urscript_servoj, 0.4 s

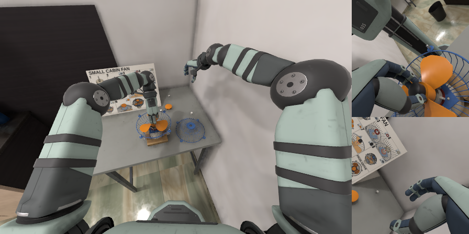R joints 133 3 22 61 1 -27 -26, 700 -57 299, 19 9 -98, 84 49 21, 48, tips 13 8 105, 20 69 105, 5 69 105, -9 34 55. L joints 117 4 19 55 -14 -97 -137, 523 131 157, 0 0 -100, 96 30 0, 20, tips 15 -23 104, 20 -55 105, 5 -55 105, -8 -36 47. Torso joints 690. Base. Camera 136 4 620, 66 1 -75, 2 -100 0
servoj([2.3158, 0.0498, 0.3924, 1.0645, 0.0123, -0.4761, -0.4460]) # right
rq_move(102) # right
set_thumb([0.013, 0.008, 0.105]) # right
set_index([0.020, 0.069, 0.105]) # right
set_middle([0.005, 0.069, 0.105]) # right
set_ring([-0.009, 0.034, 0.055]) # right
servoj([2.0376, 0.0623, 0.3282, 0.9562, -0.2419, -1.6949, -2.3997]) # left
rq_move(192) # left
set_thumb([0.015, -0.023, 0.104]) # left
set_index([0.020, -0.055, 0.105]) # left
set_middle([0.005, -0.055, 0.105]) # left
set_ring([-0.008, -0.036, 0.047]) # left
set_torso([0.690])
set_base([0.000, 0.000, 0.0000])

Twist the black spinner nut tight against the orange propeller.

rq_move(101) # right
servoj([2.0671, 0.1077, 0.3661, 1.0229, -0.1862, -1.6187, -2.3173]) # left
rq_move(183) # left
set_thumb([0.015, -0.021, 0.104]) # left
set_index([0.020, -0.056, 0.105]) # left
set_middle([0.005, -0.056, 0.105]) # left
set_base([0.000, 0.000, -0.0002])
